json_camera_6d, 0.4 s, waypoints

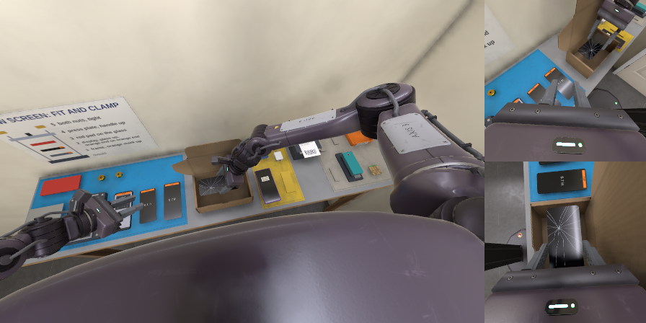R -82 83 746, -49 50 71, -20 -86 47, 68. L -337 130 595, 45 -17 88, 79 54 -30, 30. Base. Head -11 61. Camera 794, 0 -48 -88
{"right": {"position": [-0.082, 0.083, 0.746], "rotation": [-0.847, -0.083, -0.525, -0.204, -0.861, 0.466], "gripper": 0.068}, "left": {"position": [-0.337, 0.130, 0.595], "rotation": [0.429, -0.823, -0.372, 0.785, 0.543, -0.297], "gripper": 0.030}, "base": [0.000, 0.000, 0.000], "head": [-0.199, 1.070]}

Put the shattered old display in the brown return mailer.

{"right": {"position": [-0.083, 0.112, 0.802], "rotation": [-0.848, -0.083, -0.524, -0.203, -0.861, 0.466], "gripper": 0.063}, "left": {"position": [-0.338, 0.130, 0.595], "rotation": [0.429, -0.823, -0.372, 0.785, 0.543, -0.296], "gripper": 0.030}, "base": [0.000, 0.000, 0.000], "head": [-0.200, 1.069]}
